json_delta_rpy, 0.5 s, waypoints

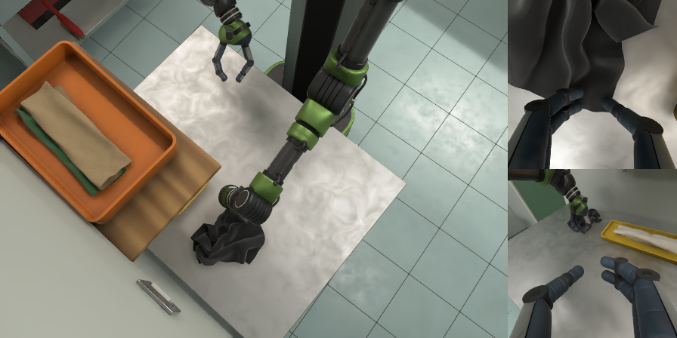R 312 -39 1008, 69 47 -54, 57 -82 0, 24, tips 0 -21 145, 12 20 146, -12 20 147. L 566 203 838, 0 5 -100, 6 -100 -5, 26, tips 0 22 145, 12 -21 147, -12 -21 146. Base. Camera 726 415 2141, -21 -19 -96, -66 75 0

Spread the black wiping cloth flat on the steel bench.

{"right": {"position": {"x": 0.4, "y": 0.3, "z": 0.0}, "thumb": {"thumb_x": 0.0, "thumb_y": -0.3, "thumb_z": 0.1}, "index": {"index_x": 0.0, "index_y": 0.6, "index_z": 0.0}, "middle": {"middle_x": 0.0, "middle_y": -0.8, "middle_z": -0.5}}, "left": {"position": {"x": -0.9, "y": 4.6, "z": -2.4}, "rotation": {"roll": 0.2, "pitch": 0.1, "yaw": 0.0}, "grip": 0.06, "thumb": {"thumb_x": 0.0, "thumb_y": -8.6, "thumb_z": 0.5}, "index": {"index_x": 0.0, "index_y": 11.2, "index_z": 0.1}, "middle": {"middle_x": 0.0, "middle_y": 8.8, "middle_z": 0.6}}, "base": {"forward": -0.1, "left": 0.0, "turn_left": 0.0}}
